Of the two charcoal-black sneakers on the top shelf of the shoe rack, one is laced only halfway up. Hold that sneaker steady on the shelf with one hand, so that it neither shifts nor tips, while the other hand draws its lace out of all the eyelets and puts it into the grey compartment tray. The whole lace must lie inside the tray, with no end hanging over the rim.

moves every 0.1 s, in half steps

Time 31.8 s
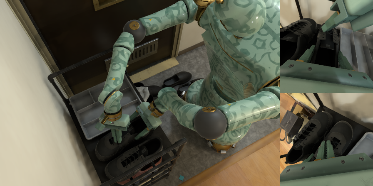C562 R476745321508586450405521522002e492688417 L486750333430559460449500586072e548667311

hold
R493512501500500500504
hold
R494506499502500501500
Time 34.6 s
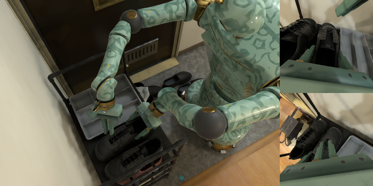C562 R468734327503585447404517522014e489681424 L486750333430559460449499586072e548667311

R491546540511498488500
R493528523506498492500
hold
hold
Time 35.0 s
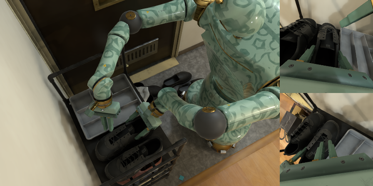C562 R467738331507586450405521522014e488684426 L486750333430559460449499586072e548667311

hold
hold
R503506481
R508510463
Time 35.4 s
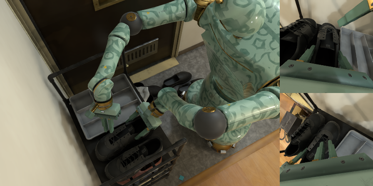C562 R468739328507586450405521522014e489684424 L486750333430559460449499586072e548667311

R513514448502500501500
R513516444
R509526457
R505532478
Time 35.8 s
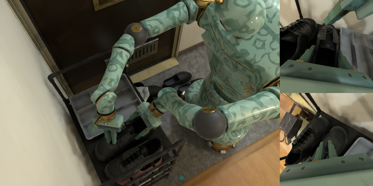C562 R470743318507587451405521522014e494687413 L486750333430559460449499586072e548667311

R500530491
R499526497
R498518499
R498510499
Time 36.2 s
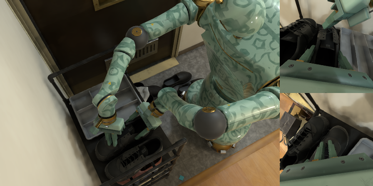C562 R471747318507587450405520522014e495690411 L486750333430559460449499586072e548667311

hold
hold
R498506499500500500486
hold
R499506502
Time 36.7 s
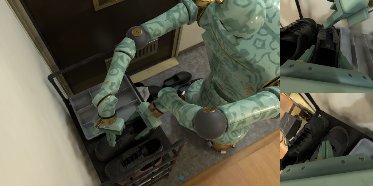C562 R471747317507586450405520522001e495690411 L486750333430559460449499586072e548667311

hold
R499506502
R500496500
R501486498
